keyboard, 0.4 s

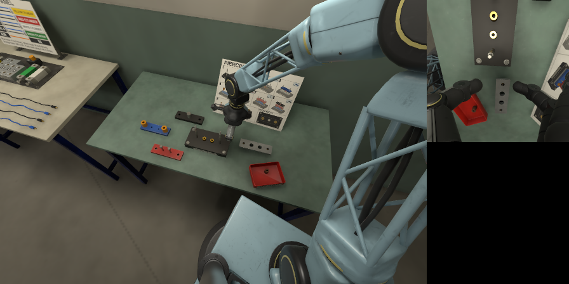R 89 673 463, -1 100 0, 29 0 96, 57, tips 0 -41 165, 30 125 157, 0 39 167, -30 124 157. Camera 821, 0 86 51, 100 0 0

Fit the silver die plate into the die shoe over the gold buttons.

> d77 f43 s9 x1
